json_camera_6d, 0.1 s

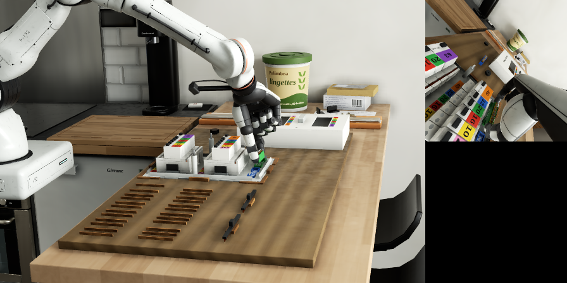R 116 24 1823, 23 96 18, 25 -24 94, 38, tips 22 25 176, 22 107 178, 9 64 89, -14 61 79, -31 59 72. Base. Camera 544, -4 -97 -25
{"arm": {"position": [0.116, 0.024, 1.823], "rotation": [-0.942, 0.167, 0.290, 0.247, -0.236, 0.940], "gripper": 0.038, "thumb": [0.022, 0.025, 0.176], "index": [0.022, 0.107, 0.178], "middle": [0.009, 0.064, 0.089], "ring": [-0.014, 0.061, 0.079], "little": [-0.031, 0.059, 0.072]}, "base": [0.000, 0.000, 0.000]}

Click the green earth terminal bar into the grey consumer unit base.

{"arm": {"position": [0.116, 0.028, 1.825], "rotation": [-0.941, 0.176, 0.289, 0.247, -0.229, 0.942], "gripper": 0.023, "thumb": [0.024, 0.046, 0.172], "index": [0.023, 0.087, 0.175], "middle": [0.009, 0.064, 0.089], "ring": [-0.015, 0.060, 0.079], "little": [-0.031, 0.059, 0.072]}, "base": [0.000, 0.000, 0.000]}
